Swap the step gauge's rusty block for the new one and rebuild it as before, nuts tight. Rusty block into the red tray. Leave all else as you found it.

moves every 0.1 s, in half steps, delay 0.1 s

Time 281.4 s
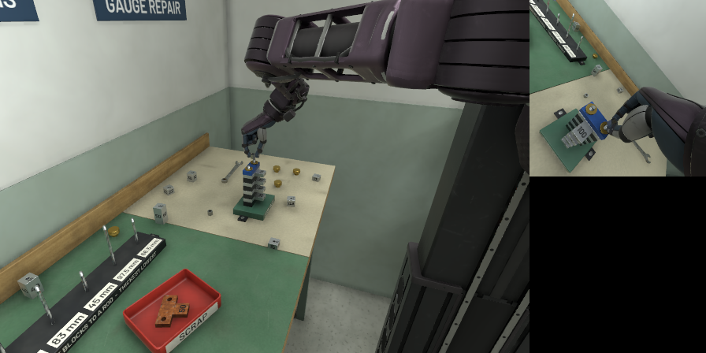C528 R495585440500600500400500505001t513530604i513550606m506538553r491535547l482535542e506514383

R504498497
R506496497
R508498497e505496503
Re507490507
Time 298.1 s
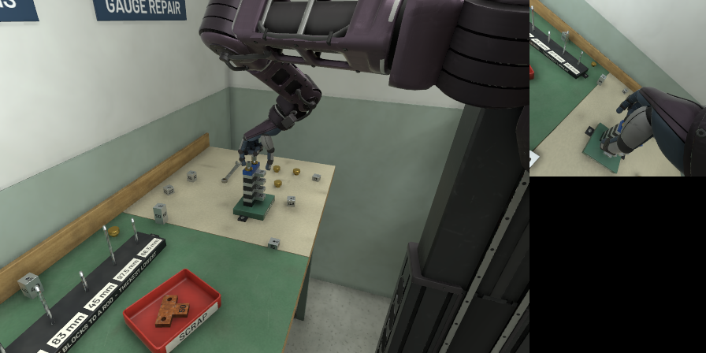C528 R497582417497600492405500531033t513508604i512571605m505537562r491534555l482533550e492504368

Rt500496500i501505500m500500508r500499503l500500501
Rt500490501i503510501m499509527r500499518l501497510
Rt500485499i504516499m498534540r498519541l500506530
Rt500486498i504511499m499545534r498547544l495532540
Rt500491498i503508498m499541517r498556528l493552528
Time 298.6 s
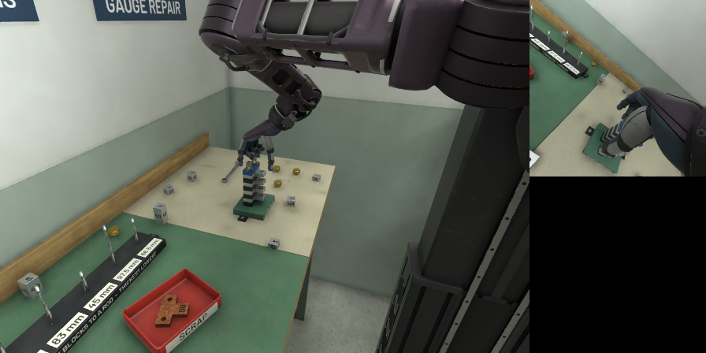C528 R497582417497600492405500531059t513496605i516584606m504553597r491538585l483532570e492504368

Rm500525503r500535508l494545509
Rm500513500r500516498l499525496
Rm500506499r500507498l501510496
Rr500506499l500506497
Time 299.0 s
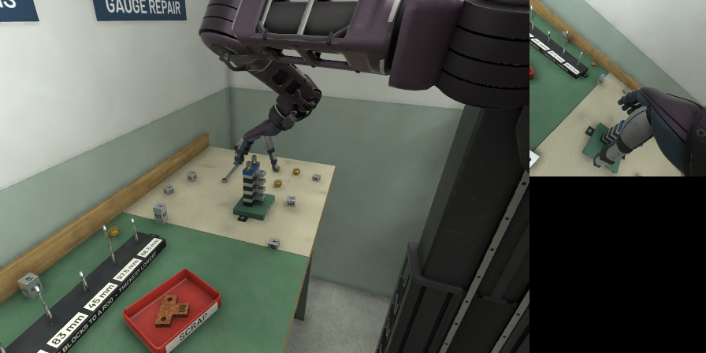C528 R497582417497600492405500531081t513490603i518589604m503588606r489585603l477582589e492504368

R502500498t500503501i500498501m500498500r500499500l500502499
R502508498t500508501i500492501m500495500r500495500l500497502
R502518498m500495500l500496502
R502524498m500495500r500495500
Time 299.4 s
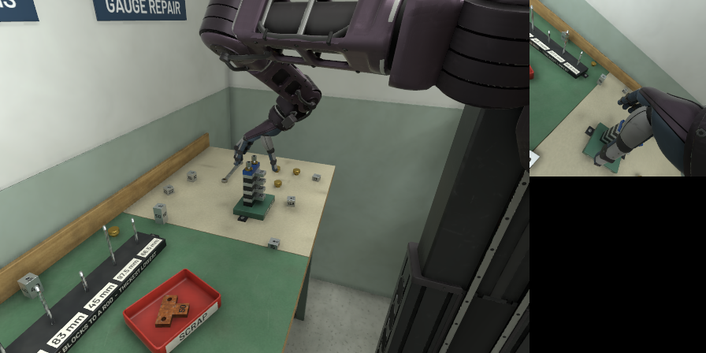C528 R497582417497600492405500531081t513492604i518587605m503587605r489586602l477584588e492505368

R502526498t500502500i500499500m500499500e506512511
R510518514500498498500m500497500e513510520
R519508539
R528500560
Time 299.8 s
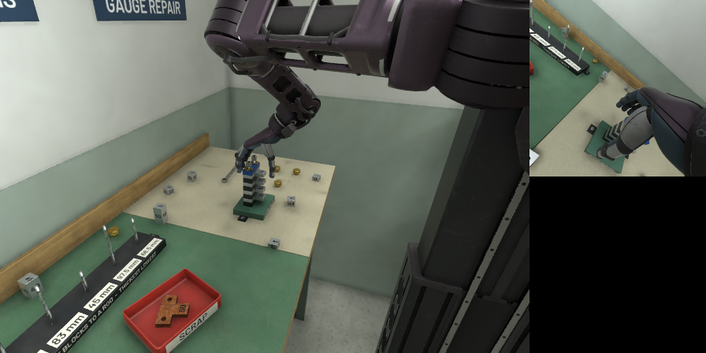C528 R498587418497600491405500531071t513498604i518581605m503583605r490582602l477581589e495506373

R527500568
R530498574
R530496574m498495500r499498500
R532496572i498495501
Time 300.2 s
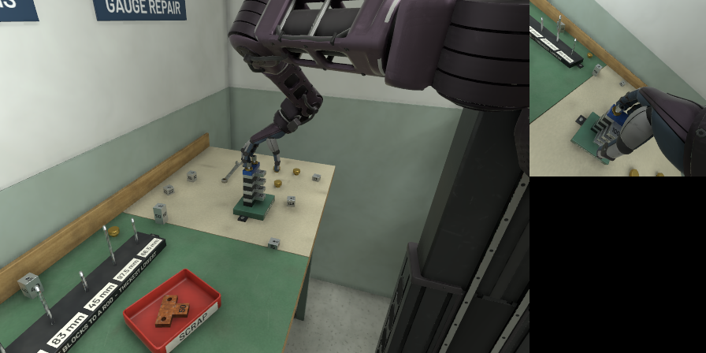C528 R501588431498600491404501530072t513498604i519584605m504582605r491583602l477582589e505507382

R532496570r498496501
R533496551i500499500
R536496520
R519498481i499498500
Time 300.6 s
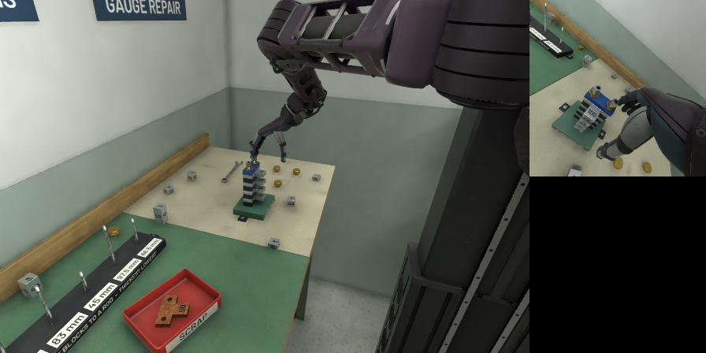C528 R507588443498600491405501530071t513498604i518581605m503581605r489581602l477581589e514509389

R494498448e464484478
R476498431e447482464
R474498425e443486459
R474498425i501505499e442494455
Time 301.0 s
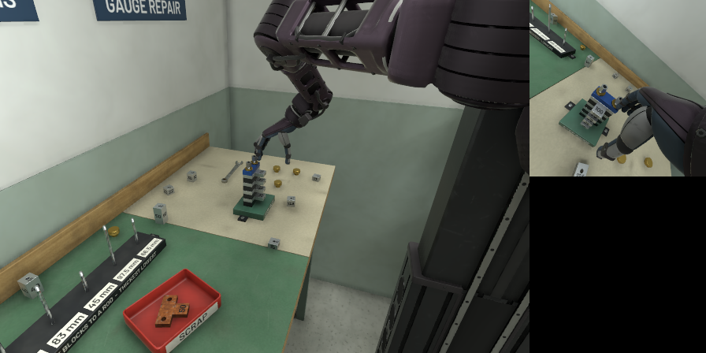C528 R507587435498600492405501531068t513498604i517578605m501580605r489581603l477581589e506506383

R470502418498498502500i501502500m503504500e444498453
R468502418i500501500m502504500e447502450
R471502422e451504449
R466502439m505504501e461506458
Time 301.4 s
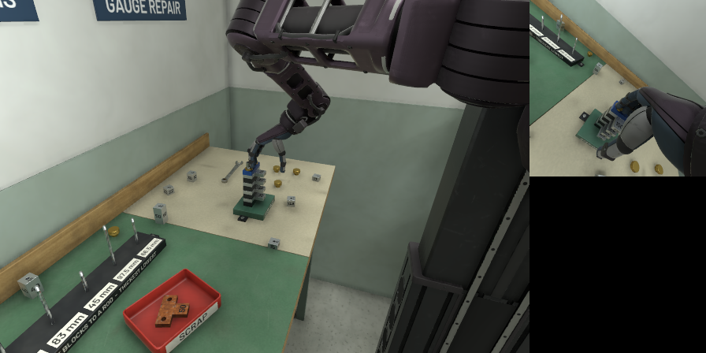C528 R503587422497600493406500533067t513498604i517581605m500575605r489580603l477581589e496506373

R463504472e480502477
R482500515
R510498547
R529496564
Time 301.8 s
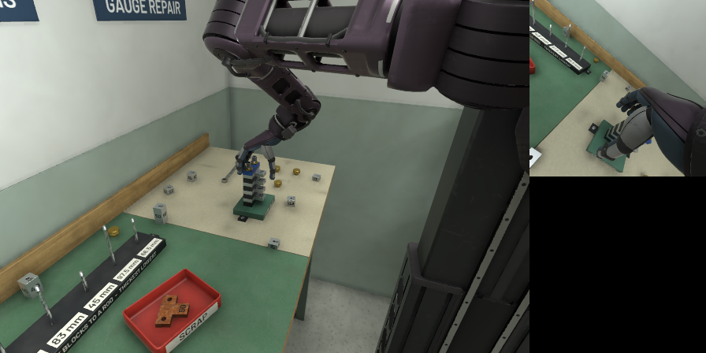C528 R497588417498600492405500531071t513498604i517581605m504581606r490581603l477581589e494506371

R529496568
R530496570r498496500
R530498572m498495500r499499500
R530498572i498495501m499498500
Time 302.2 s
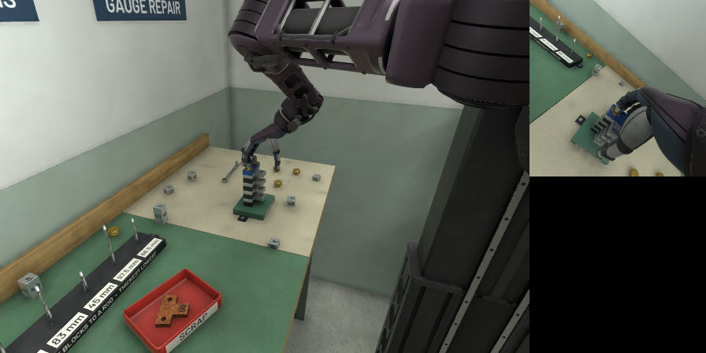C528 R502588431497600491405500530072t513498604i518584604m504582606r491583602l477581589e505507382

R530498570r498495501
R533496551m498495500r500498500
R536496520m499498500e532498521
R519498479e496490499
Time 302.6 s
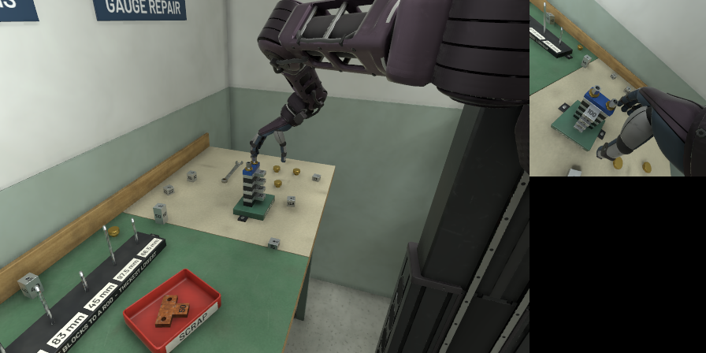C528 R506588442498600491405500530071t513498604i518582605m504581605r489581602l477581589e513509388

R494498448
R476498431
R474498425
R474500425i502505500
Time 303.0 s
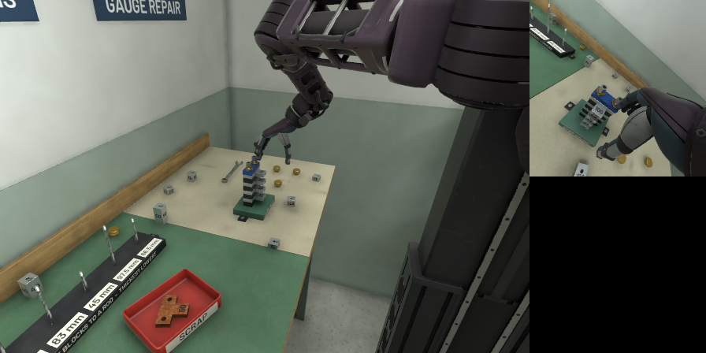C528 R507587435498600492405500532068t513498604i517578606m501579605r489581602l477581589e506506383

R470502418i501502500m502505500
R469502420m502504500r502503500
R471500424m501501500
R466502439r501501500e463502459
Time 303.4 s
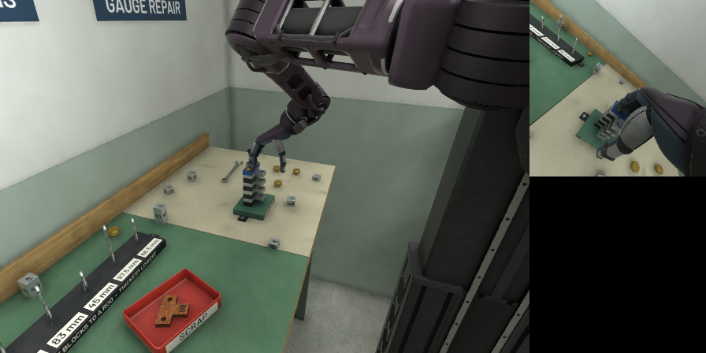C528 R503587422497600493405500533067t513498604i518581606m500575605r489580602l477581589e496506373

R465502473m502503500e480500479
R484500515e508496509
R509500545e530496538
R527498565
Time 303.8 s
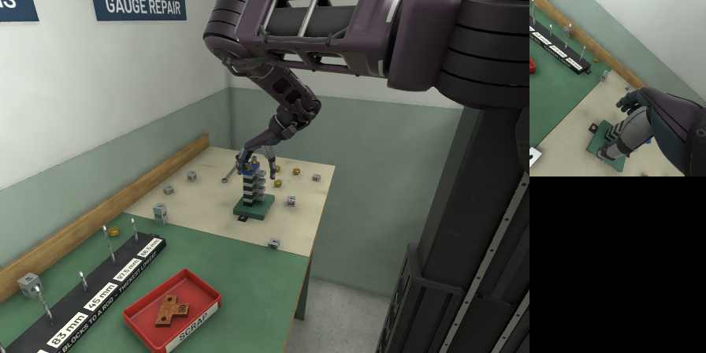C528 R498588418498600492405500531071t513498604i518581605m504581605r490581602l477581589e495506373

R528498570
R530496574m499500500
R530496572m498495500r499498500
R530496570i497495501
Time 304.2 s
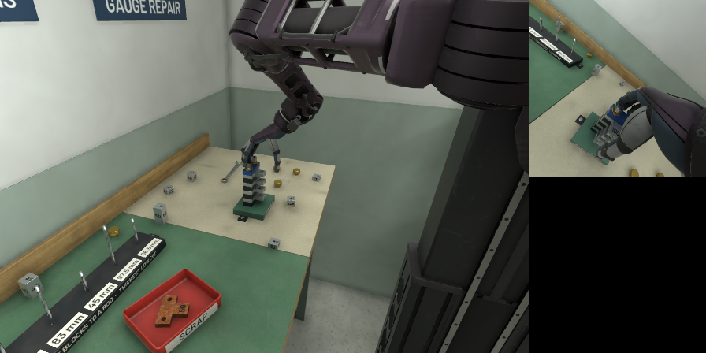C528 R502588431497600491405500530073t513498604i519584605m504582605r491583602l477581589e505507382

R530496572r498496501
R525496555r499499500
R518498534
R506498509
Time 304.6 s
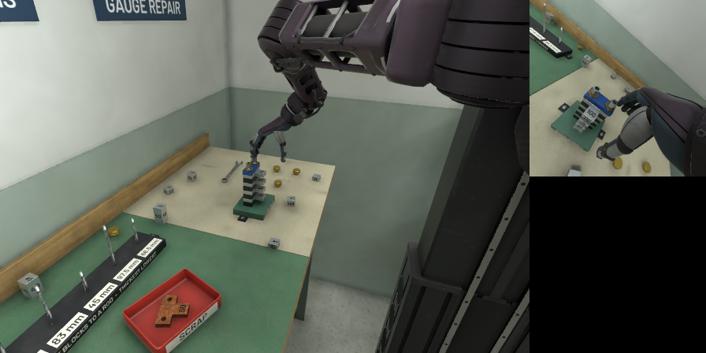C528 R507587443497600491405500531071t513498604i517581605m504581605r490581602l477581589e515509389

hold
hold
hold
hold
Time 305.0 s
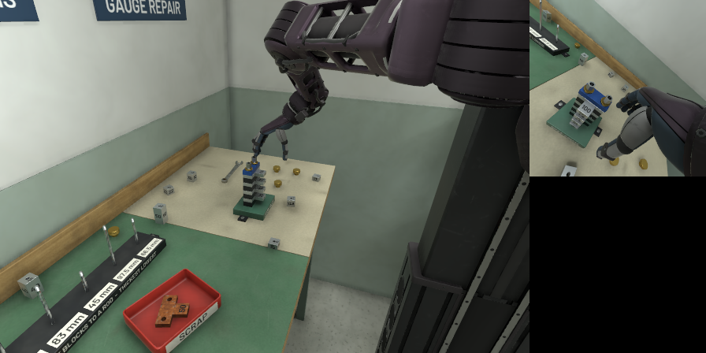C528 R506587444497600492405500531070t513498604i517581606m504581605r489581602l477581589e515509389

R514498490
R521498478e498490500
R509498458
R488498441
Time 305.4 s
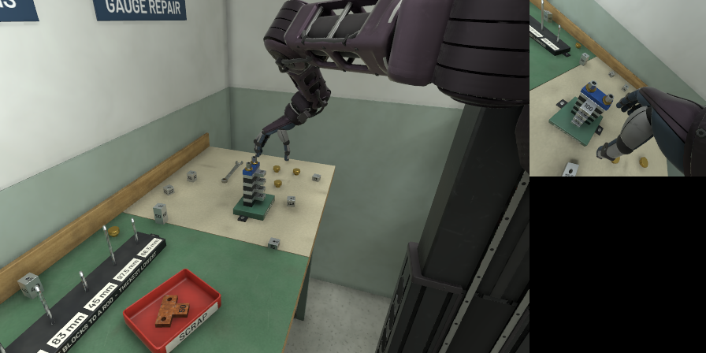C528 R508587442497600492405500531070t513498604i517581606m504581605r489581602l477581589e514509389

R476498431
R474500425i502503499
R471502422
R471504420m502506500
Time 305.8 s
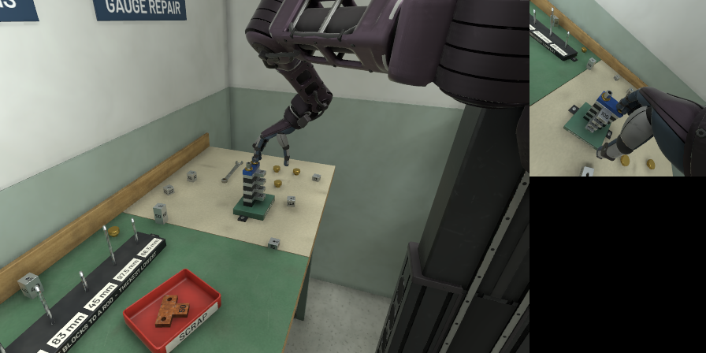C528 R506587431497600493405500532069t513498604i517580605m503578605r486580602l477581589e503506380

R469502420m500502500r503503500
R472500426i501504500
R467502449m502506500
R469500485m501501500
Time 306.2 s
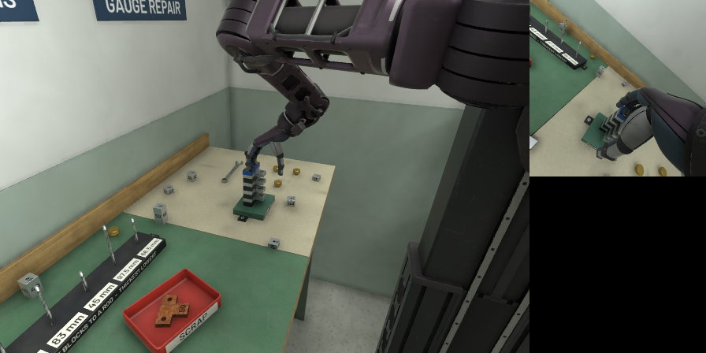C528 R502587419497600492405500532070t513498604i518581605m503580605r488578602l477581589e495506372

R490500526
R515498552
R529498566
R529498568
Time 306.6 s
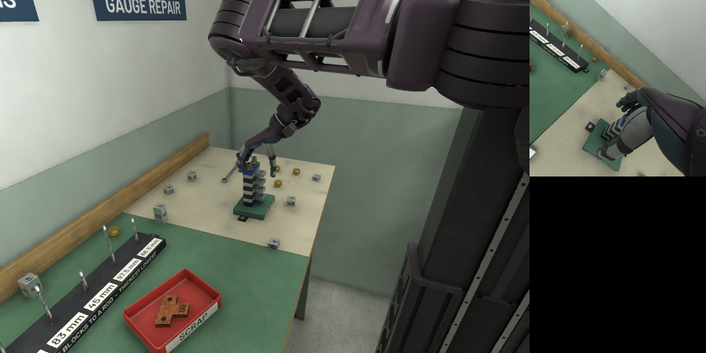C528 R499588422497600491405500530070t513498604i518581605m504581605r492585601l477581589e498507376

R530498572r498495501
R530498572m498495500r499499500
R530496572i498495501r500499500
R531496566m499499500r498496501
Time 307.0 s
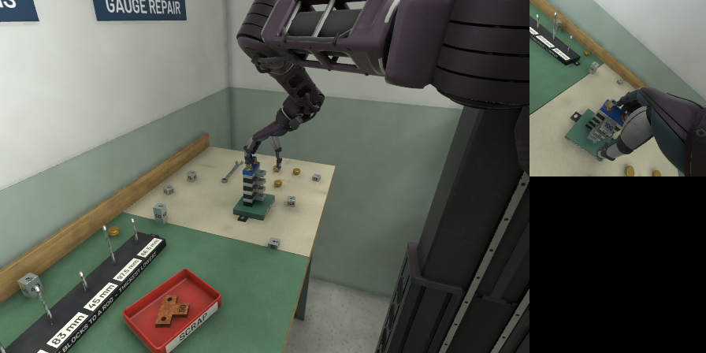C528 R503588435497600491405500530073t513498604i518582605m505585605r490583602l477581589e509508385

R533498541m499495501
R532498509i498494501m500499500
R511498470i500499500
R489498443
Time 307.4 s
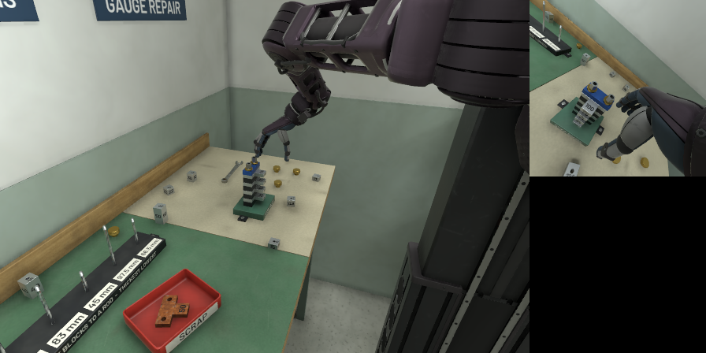C528 R509588442497600491405500531070t513498604i518581605m503580605r489581602l477581589e514510388

R474498427
R473498423e445488458
R473500421e448492458
R473504421m502505501e450494454
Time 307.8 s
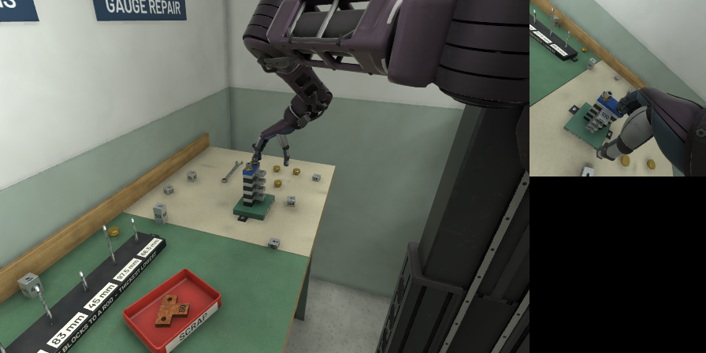C528 R506587430497600493405500532069t513498604i518580605m503579605r486580603l476581589e502507380

R471504420m500501500
R472500428
R468502453m501505500
R467502483m500501500r502504499
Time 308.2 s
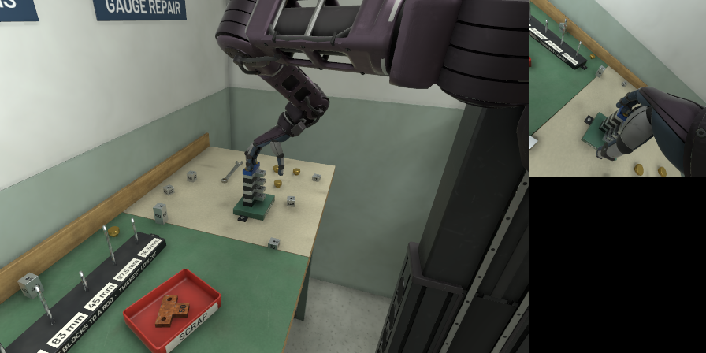C528 R502587419497600492405500532070t513498604i518581605m503580605r487578603l476581589e495507372

R490500524r501501499
R515498552
R529498566
R530498570r499499501
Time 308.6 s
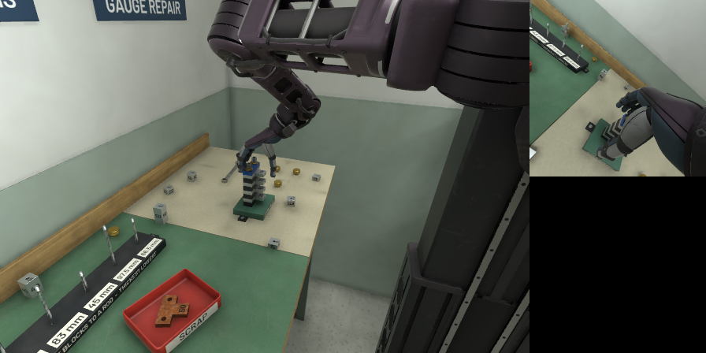C528 R499588422497600491405500530070t513498604i518581605m503581605r492585601l477581589e498507375

R530496572r498496501
R530496572
R530496572i497495501r500499500e560508547
R531498566i499498500e562510545
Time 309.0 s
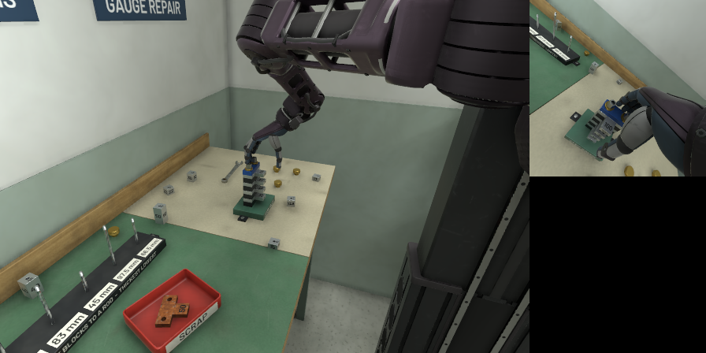C528 R503588435497600491405500530073t513498604i518582605m505585605r490583602l477581589e508508385

R533498541i499499500m499495500
R532498509i498494501m500499500
R511498470i500499500
R487498443
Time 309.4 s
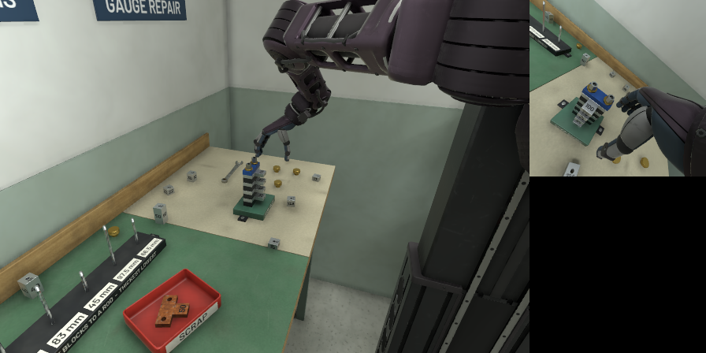C528 R509587442497600491405500531070t513498604i517580605m503581605r490581602l477581589e513509388

R474498427
R473500423
R473500421i501504500
R473502423i500501500
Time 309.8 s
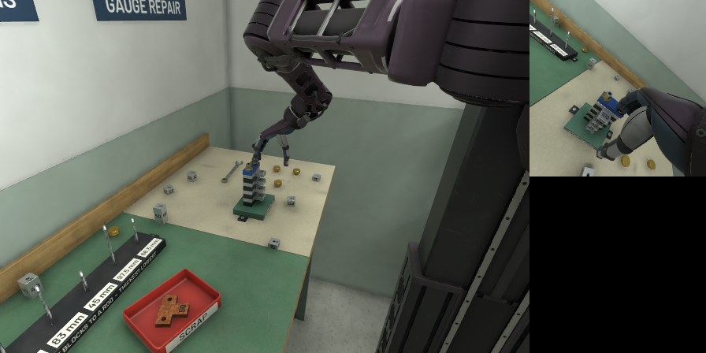C528 R506587430497600493405500532069t513498604i518580605m503579605r486580602l477581589e502507380

R471502422r502503500
R472502428
R468502451r501501500
R469502483
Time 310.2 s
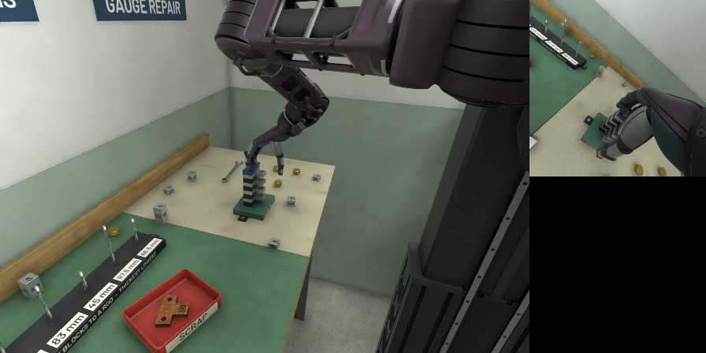C528 R501587417497600492405500532070t513498604i517581605m503580605r489579602l477581589e493507370

R490500526e516494522
R515498552e538492546
R529496568
R530498570
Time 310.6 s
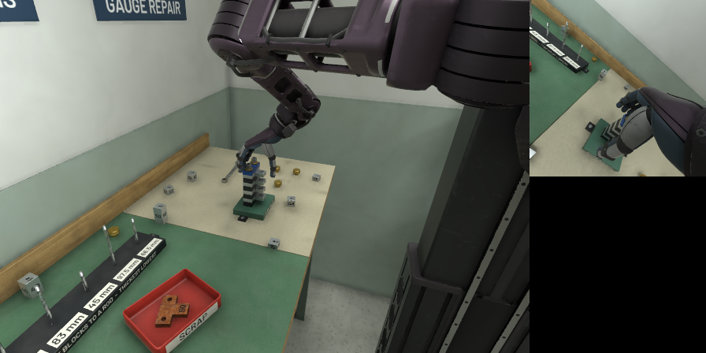C528 R499588422497600491405500530070t513498604i517581605m503581605r491585602l477581589e498506376

R530498570r499496501
R530498572m498495500r500499500
R530498572i498495501
R529496568m500499500
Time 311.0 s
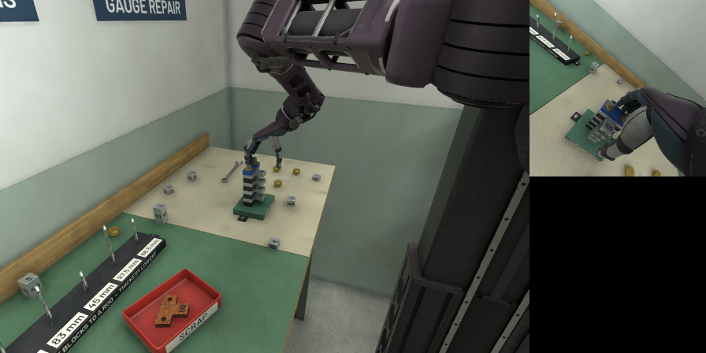C528 R503588435497600491405500530072t513498604i518581605m505584605r490583602l477581589e509508385

R524496549m499495501
R514498524
Rm500500501
Rm500501500
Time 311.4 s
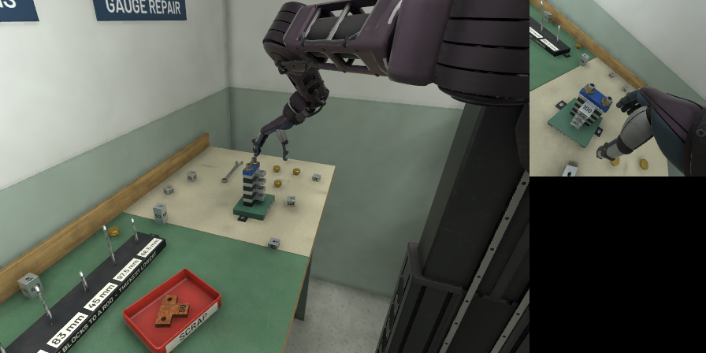C528 R507587444497600491405500531070t513498604i517580605m504580605r490581602l477581589e514510389

hold
R502498498
hold
hold
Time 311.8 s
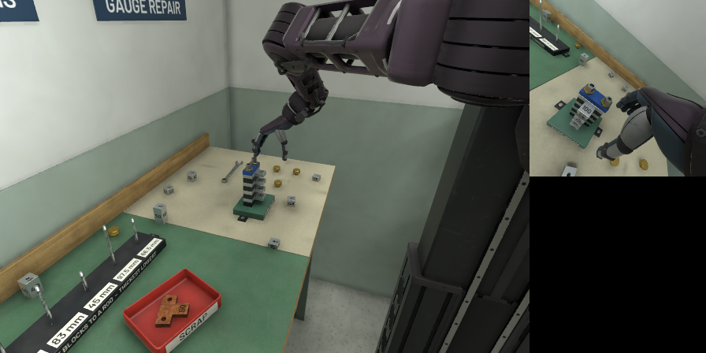C528 R506587444497600492405500531070t513498604i517580605m503581605r490581602l477581589e514510389

R513498490
R521498480
R512498462e482486491
R491498443
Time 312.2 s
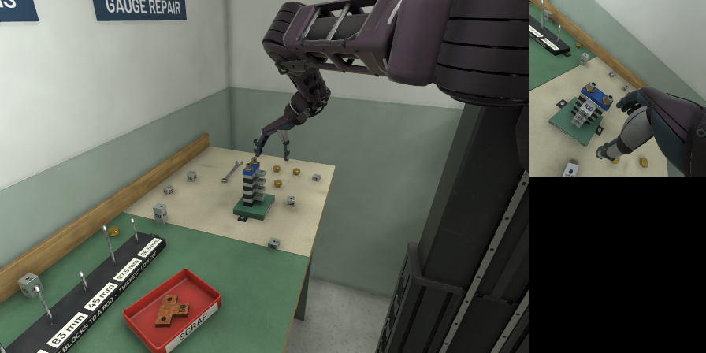C528 R509587442497600492405500531070t513498604i517580605m503581605r490581602l477581589e513509388

R478498431
R473500423i502501500
R473500421i502503500m501500500
R468502414
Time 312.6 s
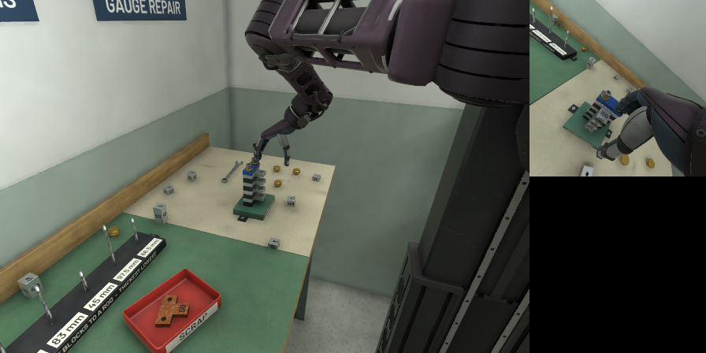C528 R506587431497600492405500532069t513498604i517580605m501579605r488580602l477581589e502506380

R473500421m501501500
R472502426
R470502454
R472500488
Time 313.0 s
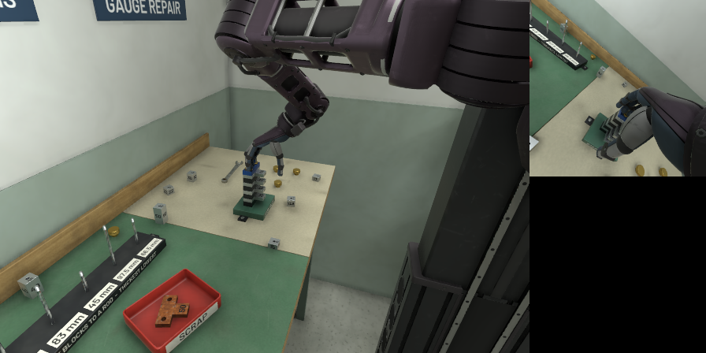C528 R501587418497600492405500532070t513498604i518581606m503580605r489579602l477581589e495507372

R492498528
R515498552e535494543
R527498565e550496557
R530498570e556496556
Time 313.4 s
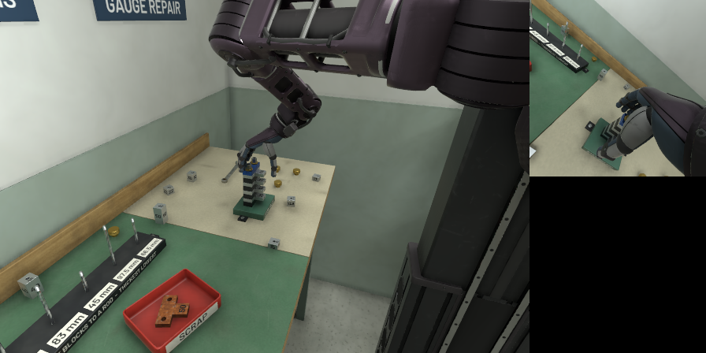C528 R499588422497600491405500530070t513498604i518581605m503581605r492586601l477581589e498506376

R530498572r498496501
R530496572m498495500
R530496572i497494501r499499500
R529498568i499498500m499498500r499496501
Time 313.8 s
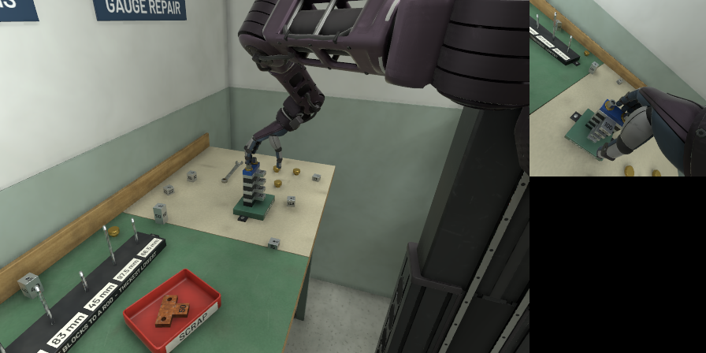C528 R503588435497600491405500530073t513498604i518582605m506585605r490583602l477581589e509508385

R522498549m499495500r500499500
R514498526m500499500
R503498506
hold
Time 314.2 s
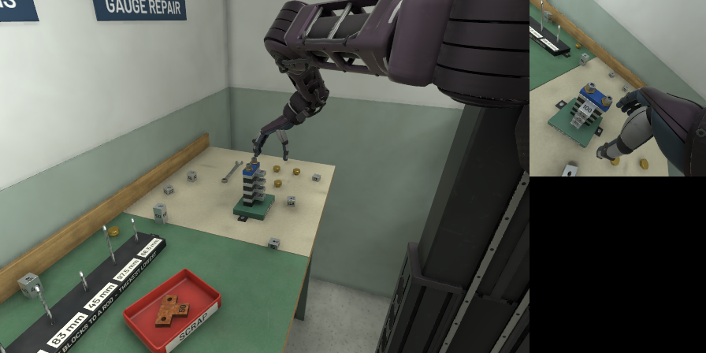C528 R507588444497600491405500531070t513498604i518580605m503581605r489581602l477581589e515509389

R499498496
hold
hold
Ri500501500m500499500
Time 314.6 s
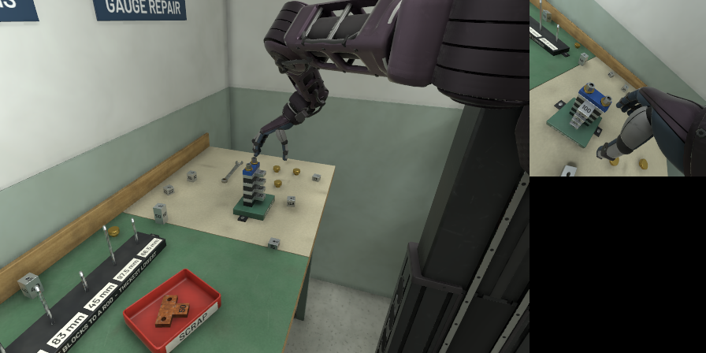C528 R507588444497600492405500531070t513498604i518580605m503581605r489581602l477581589e515510389

Rt500498500i499503500m500490499r500494500l500499500
Rt500495500i497506500m501467485r501472493l501485503
Rt500493499i496506499m501461470r502456474l505461495
Rt500494499i496504499m502469461r502462459l506453473
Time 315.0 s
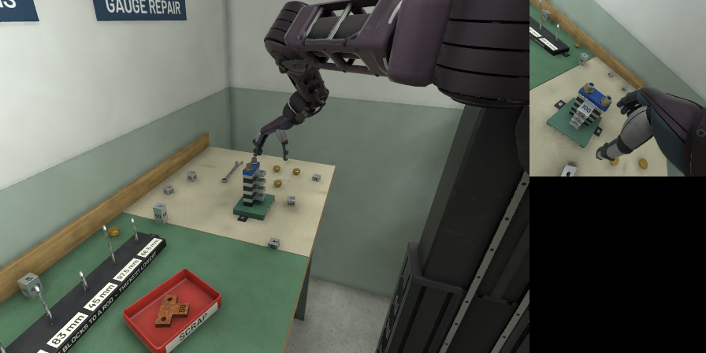C528 R507588444497600492405500531067t513496604i517584605m504568603r490572602l477578590e515509389

Rt500496499i498503499r501480462l504468459
Rm501496486r501495480l502489468
Rm500499495r500499495l500500486
Rr500500498l500501496
